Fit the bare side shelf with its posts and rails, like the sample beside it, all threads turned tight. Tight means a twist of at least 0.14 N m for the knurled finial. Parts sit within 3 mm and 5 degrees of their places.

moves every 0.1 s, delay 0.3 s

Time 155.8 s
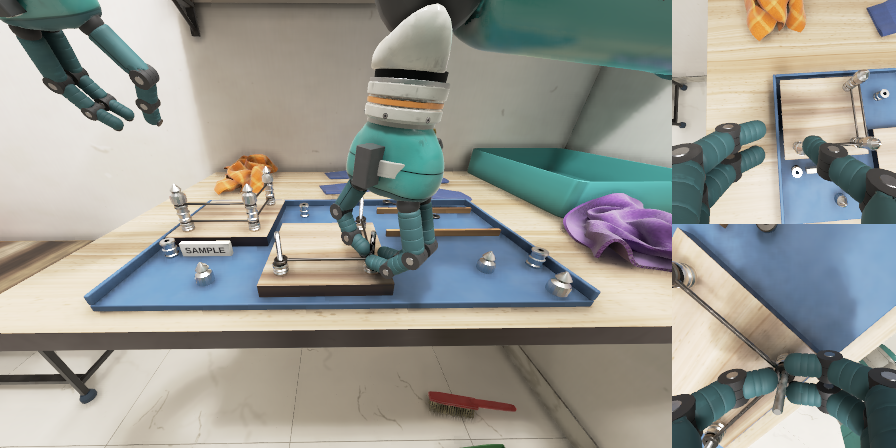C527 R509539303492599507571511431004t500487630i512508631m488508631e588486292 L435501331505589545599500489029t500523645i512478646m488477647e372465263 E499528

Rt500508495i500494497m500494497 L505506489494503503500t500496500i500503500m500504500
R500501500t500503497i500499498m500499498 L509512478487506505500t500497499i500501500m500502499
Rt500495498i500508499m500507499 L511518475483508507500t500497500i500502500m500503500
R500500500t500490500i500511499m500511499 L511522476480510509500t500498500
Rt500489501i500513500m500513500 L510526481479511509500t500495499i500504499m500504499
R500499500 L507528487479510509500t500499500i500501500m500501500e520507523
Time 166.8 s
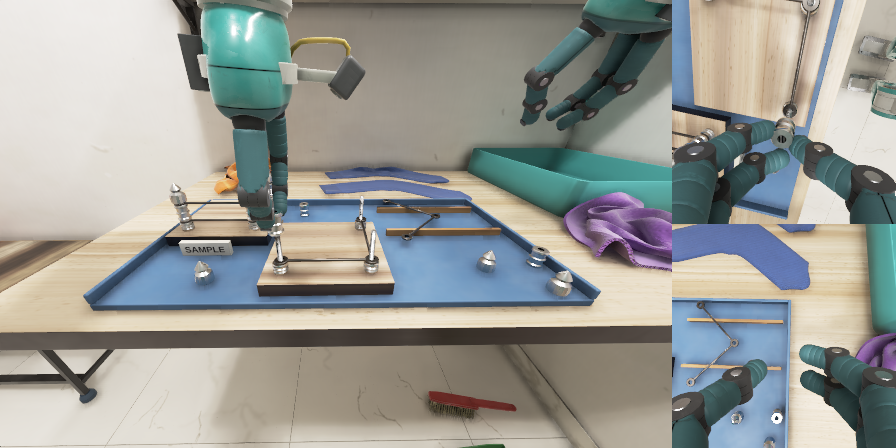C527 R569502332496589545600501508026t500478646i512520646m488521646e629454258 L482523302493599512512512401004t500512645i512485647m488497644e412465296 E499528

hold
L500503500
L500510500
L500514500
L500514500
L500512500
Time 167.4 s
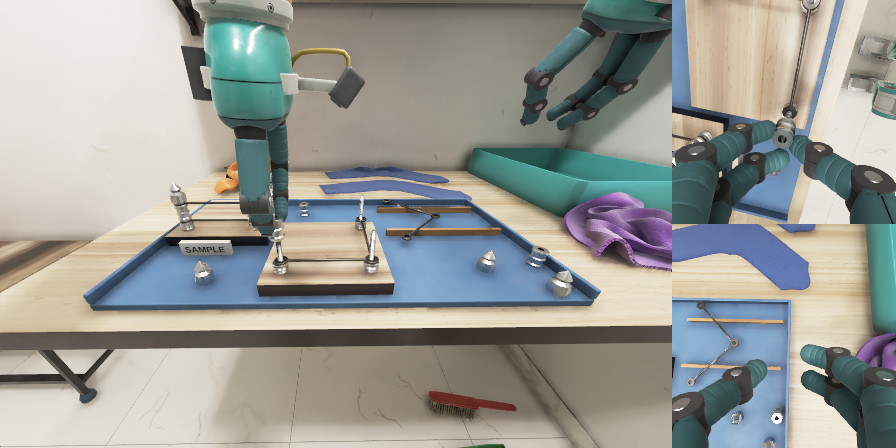C527 R569502332496589545600501508026t500478646i512521646m488521646e629454258 L482524302493599511512512401004t500513645i512486647m488497644e412466296 E499528

L500509499
L500505500
hold
hold
R498504488499497498500t500499500i500501500m500501500 Lt500495498i500509497
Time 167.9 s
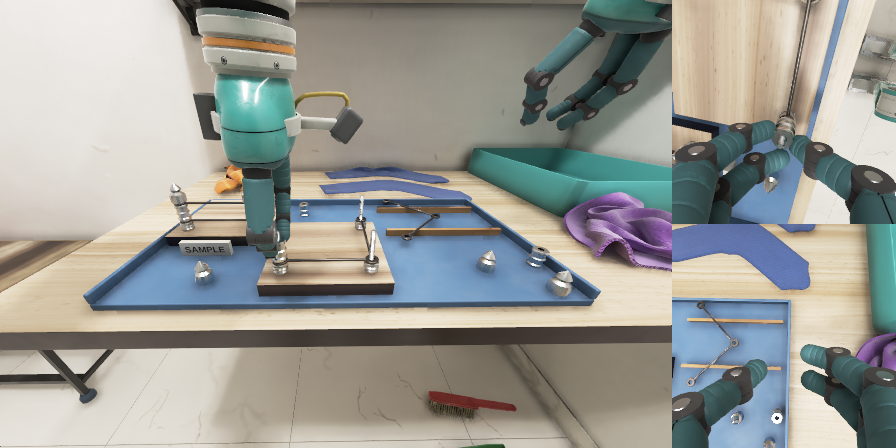C527 R569502332496589545600501508026t500478646i512521646m488521646e629454258 L482531302493599511512512401004t500513645i512486647m488497644e412470295 E499528

R496509474498493495500 L500501500t500498499i500503499
R494516465498489493500 Lt500501500i500499500m500499500
R494523463497487491500t500499500m500501500 Lt500502500i500498500m500498500
R495528468496486490500 L500500500t500503500i500497500m500496500
R497530478496487491500 L500499500t500504500i500496500m500495501
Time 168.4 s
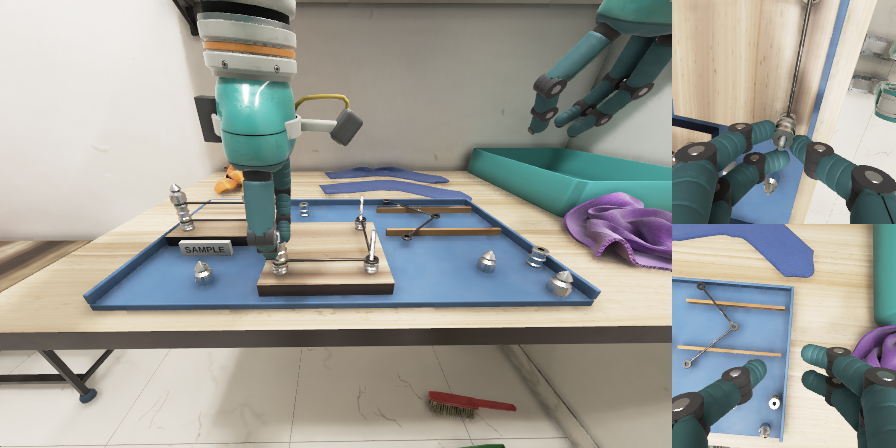C527 R568504325497590543599496516027t500477646i512522647m488522646e630453256 L482531302493599512512512401005t500513645i512485648m488497644e412470295 E499528

R498529488497490493500 L500493500t500510500i500491499m500485502
R499524495498493495500e497508507 L500486500t500507500i500494499m500485502
R500517499 L500480500501497499500t500505500i500497499m500487502
R500510500 L499474500502494498500
L496467502503487495500m500496501
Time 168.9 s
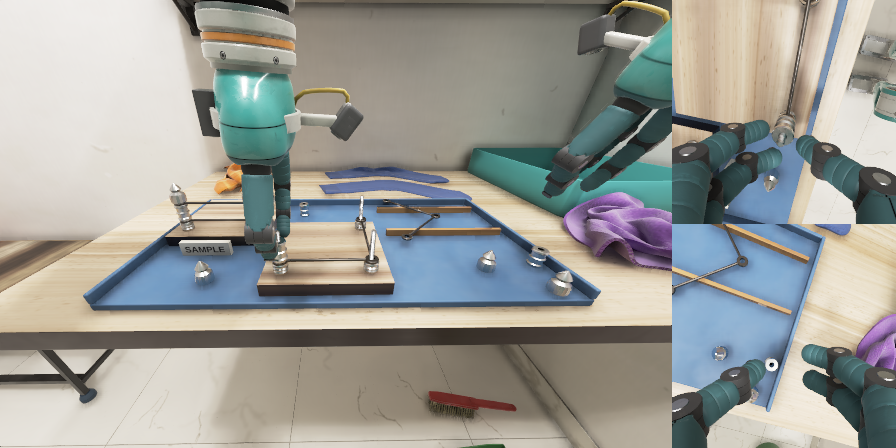C527 R566519312502592538591482538029t500477646i512522647m488522646e631457255 L482529302493599511512512401020t500520645i512479647m488488645e412470295 E499528

R500501500 L493462504505480493500m500498500
L487465507506477491500
L482469510506476491500
L476475514505476491500
L471482517506476491500e466489478
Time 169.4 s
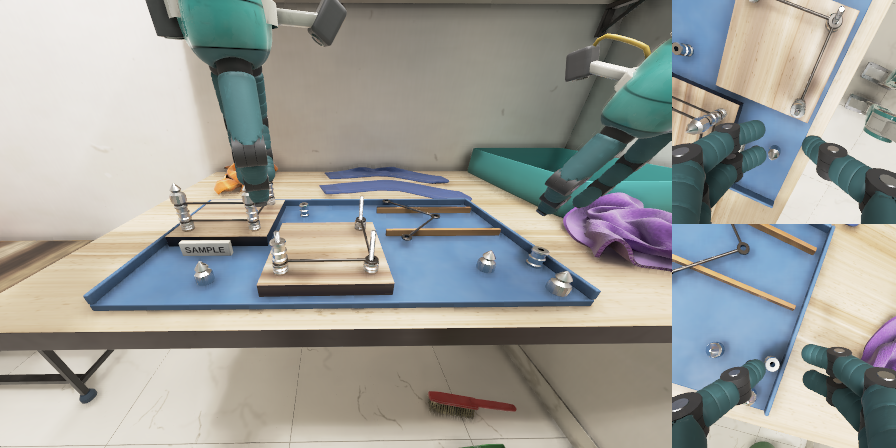C527 R566523312502593538590482539029t500477646i512522647m488522646e631458256 L480512303498599517536516408028t500523645i512477647m488478647e408462294 E499528

L464489520506476491500
L460494523506476490500
L457498526506476490500
L456499526506476491500
R500500500 L455500527506475491500
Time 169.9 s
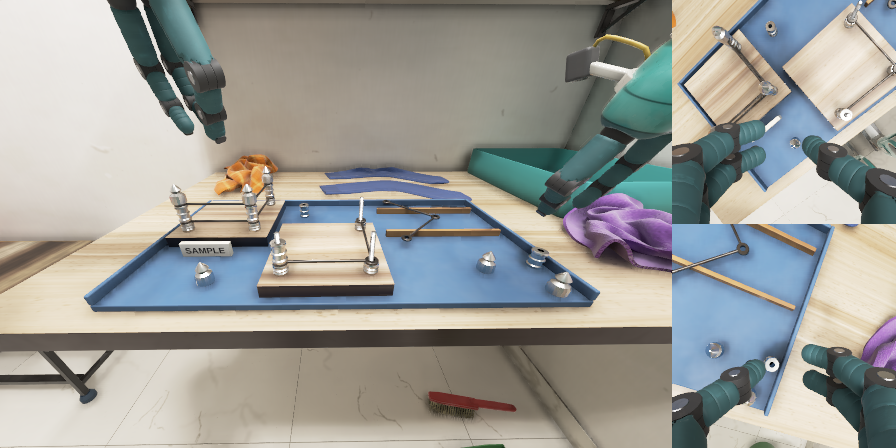C527 R566524312502593538590482539029t500477646i512522647m488522646e631458256 L464502313505596528575515436029t500523645i512477647m488478646e391456283 E499528

L456500526506476492500
L461500522506479493500
L469500518505484494500
L483500510503491496500
L495500503501497499500
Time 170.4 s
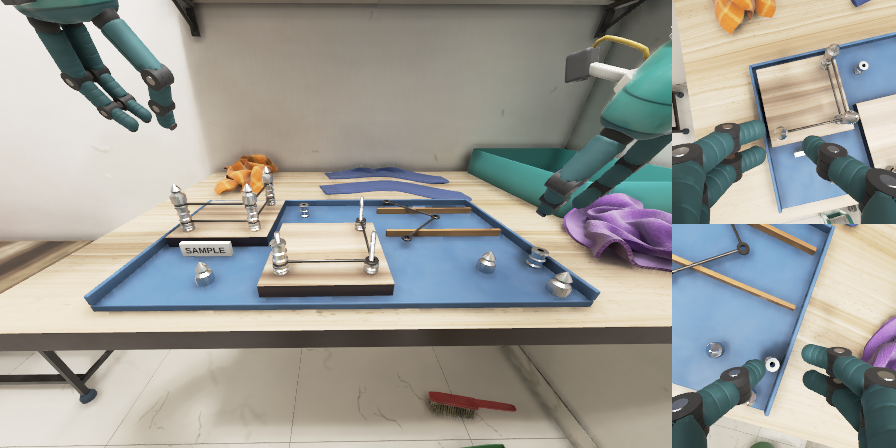C527 R566524312502593538590482539029t500477646i512522647m488522646e631459256 L440501328506591541597504478029t500523645i512477647m488478646e374456266 E499528

hold
L501500500
hold
hold
R498513499500499500500
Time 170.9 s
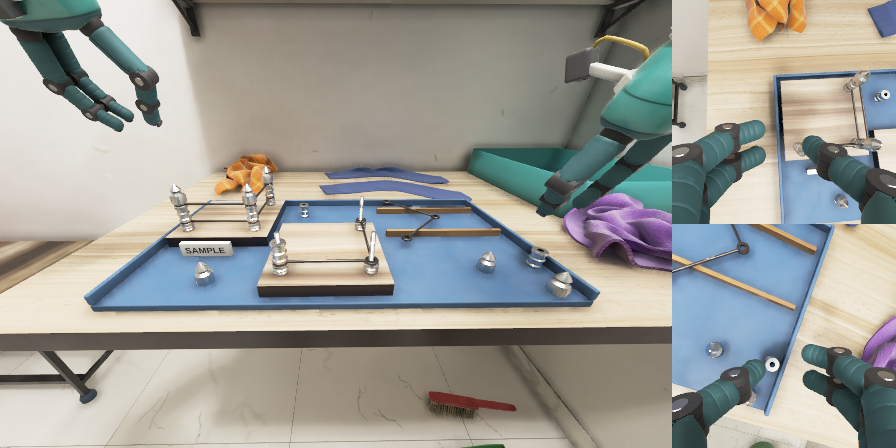C527 R566524312502593538590482539029t500477646i512522647m488522646e631459256 L434501331505589545599500489029t500523645i512477647m488478646e371455261 E499528

R498526499
R499529499 L500500500
R499525499
R499519499
R500514500
R500510500
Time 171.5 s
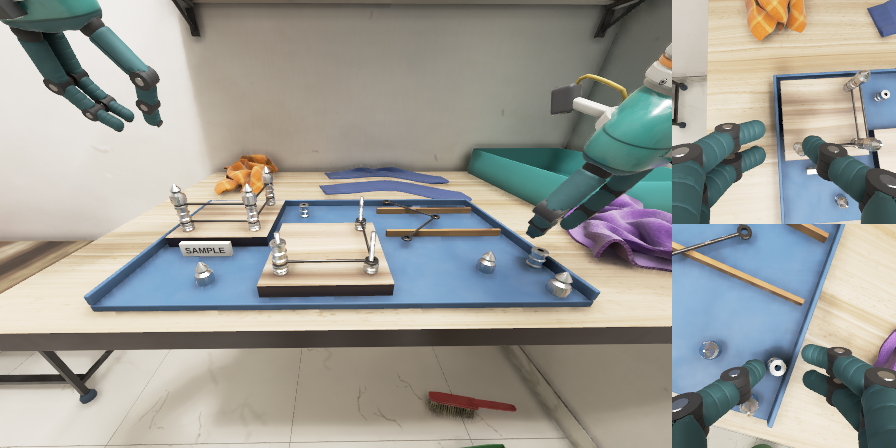C527 R565532311502593538590482540029t500477646i512522647m488522646e630463257 L434501331505589545599500489029t500523645i512477647m488478646e371455261 E499528

R500508500
R500505500
hold
hold
Rt500504500i500496500m500496500
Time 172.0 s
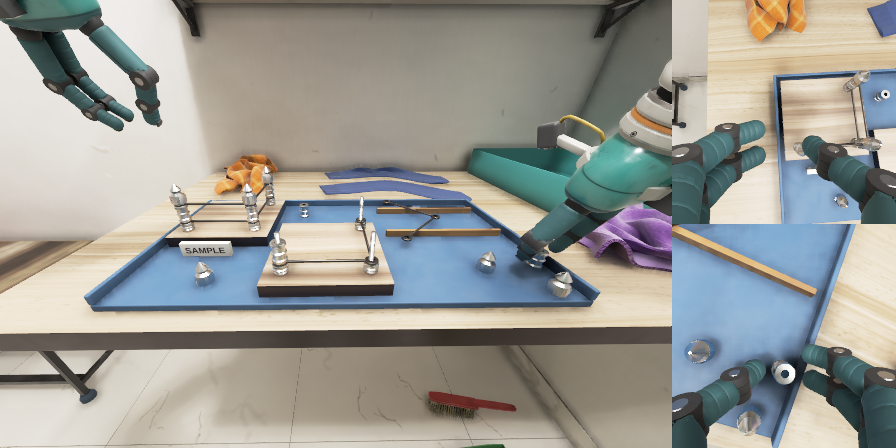C527 R565540311502593538590482540029t500477646i512522647m488522646e630468258 L434501331505589545599500489029t500523645i512477647m488478646e371455261 E499528

Rt500505500i500495500m500495500
Rt500505500
Rt500505500i500495500m500495500
Rt500505500i500495500m500499500
Rt500505500i500495500m500501500
Rt500505500i500495500m500501500
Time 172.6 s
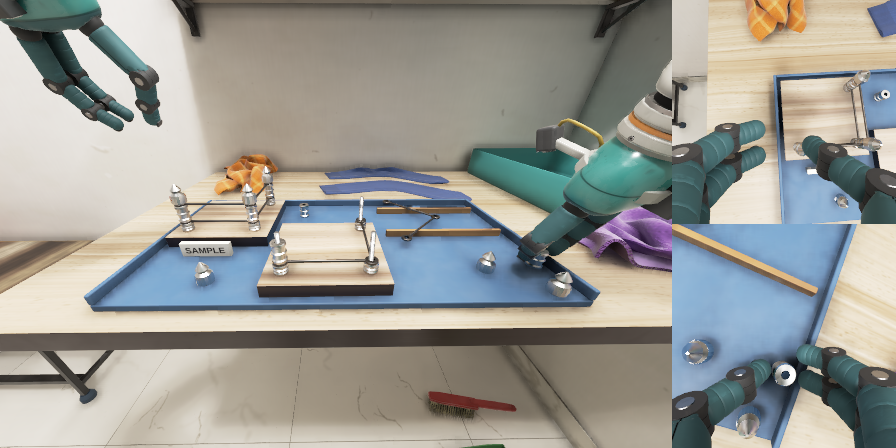C527 R565540311502593538590482540020t500481646i512518647m488519647e630468258 L434501331505589545599500489029t500523645i512477647m488478646e371455261 E499528

Rt500505500i500495500
Rt500505500i500495500
Rt500501500i500495500
Ri500495500
Rt500502499i500499499m500498499
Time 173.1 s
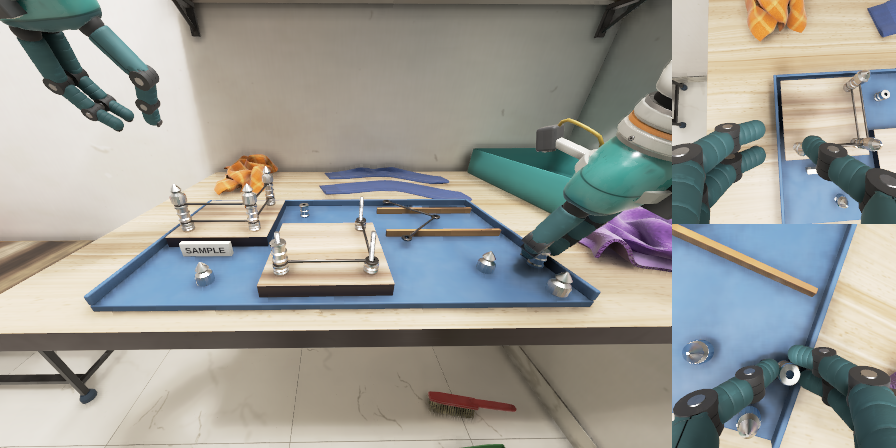C527 R565540311502593538590482540010t500488646i512511647m488519647e630468258 L434501331505589545599500489029t500523645i512477647m488478646e371455261 E499528

Rt500506498i500498499m500495499
Rt500509497i500497498m500493498
R500499500t500510496i500496498m500492498
R500494500i500496498m500491497
R500488500t500507497m500490497
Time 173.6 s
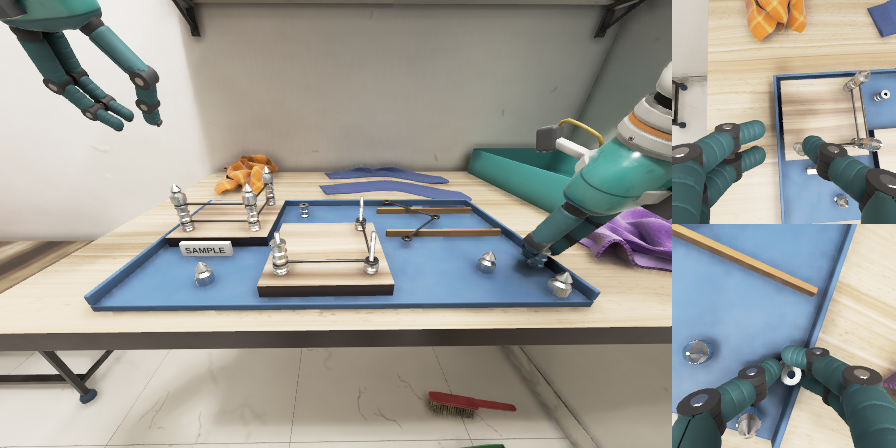C527 R565540311502593538590482540006t500490646i512506646m488520647e630468258 L434501331505589545599500489029t500523645i512477647m488478646e371455261 E499528

R500481500
R500478500
R500485500
hold
hold
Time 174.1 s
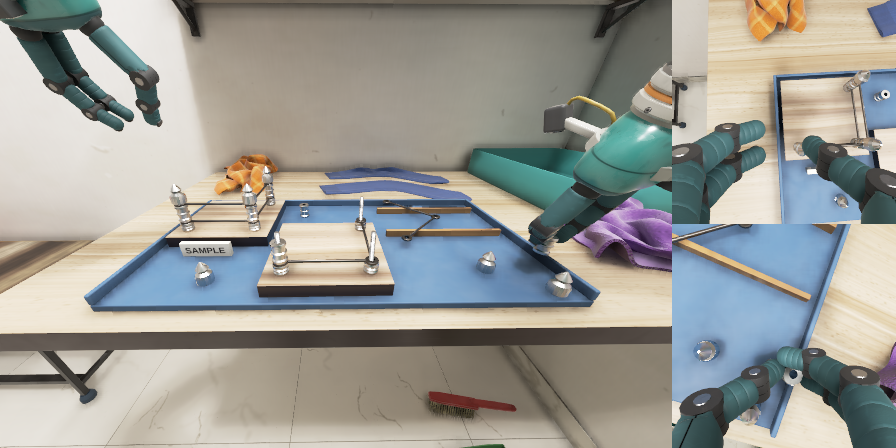C527 R565534311502593538590482540003t500492645i512503644m488520647e630465258 L434501331505589545599500489029t500523645i512477647m488478646e371455261 E499528

R500500500
R500499500
R500493500
R499487500
R497480501
R494475502
R484470505
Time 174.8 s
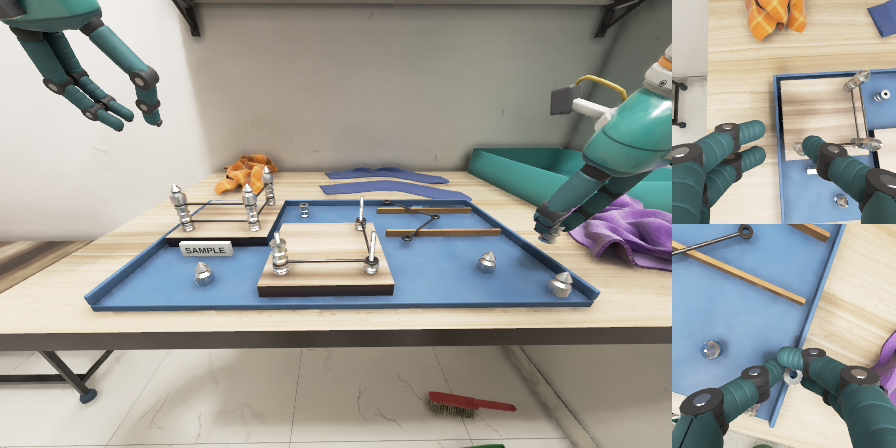C527 R565530311502593538590482540003t500492645i512503644m488520647e630463257 L434501331505589545599500489029t500523645i512477647m488478646e371455261 E499528

R473470509e483498528
R462476513e474504540
R454483515e465509547 Le501497499
R450490515e458511547
R449494515e456509542
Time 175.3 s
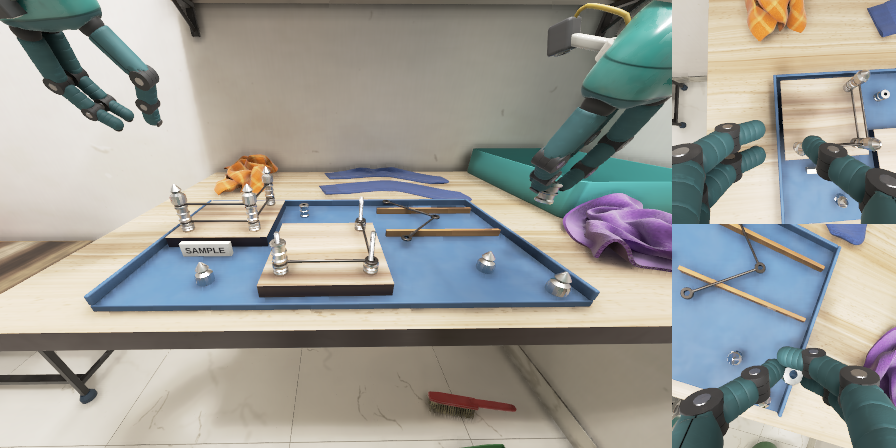C527 R556515314502592538590482540003t500492645i512503644m488520647e623461269 L434501331505589545599500489029t500523645i512477647m488478646e371455261 E499528

R448497514e452507538
R449497514
R450500513
R453502512
R460506510
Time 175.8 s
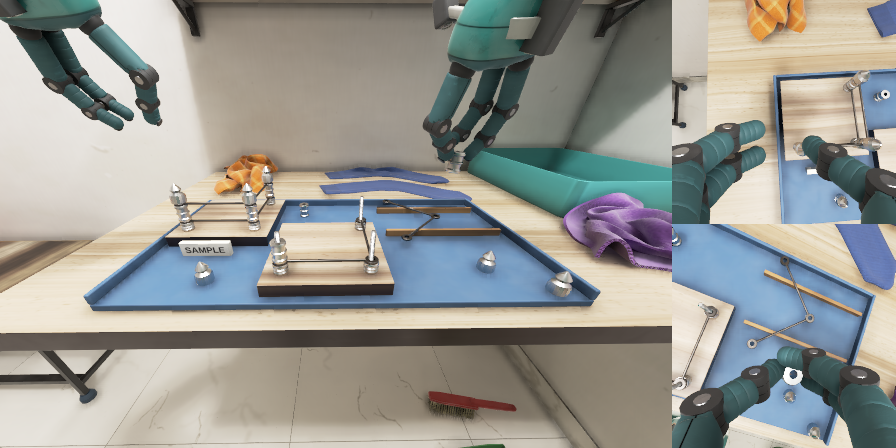C527 R532511322502593538590481540003t500492645i512503644m488520647e604464288 L434501331505589545599500489029t500523645i512477647m488478646e371454261 E499528

R469511507500500501500
R483513504
R494513501
R499512500m500489496
R500508500
